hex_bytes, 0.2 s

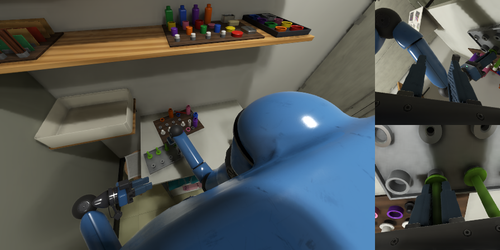R -96 784 444, -15 97 22, -83 0 -56, 16. L -182 617 140, 83 36 43, -56 50 66, 36. Base. Head -38 52. Camera 1638, 0 79 61, 100 0 0

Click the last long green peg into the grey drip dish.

82E7FE87B800800800FFF8008008008008008009E7800800800800800
